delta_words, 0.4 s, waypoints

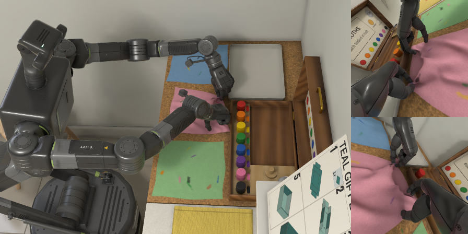R 44 1415 1131, 0 100 0, 81 0 58, 50, tips 15 14 125, 24 79 126, 6 80 125, -10 41 66, -21 39 60. L 68 1419 1278, 1 100 -1, -49 1 87, 0, tips 15 -39 123, 16 -56 124, 7 -44 65, -10 -42 57, -22 -41 52. Base. Camera 1433, -6 77 64, 100 8 0

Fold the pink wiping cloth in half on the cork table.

R down 7 tipaway 0 open 1t500500500i500500500m500500500r500500499l500500500 L down 1t501498500i501503499m500500500r500500501l500500500 B500500500
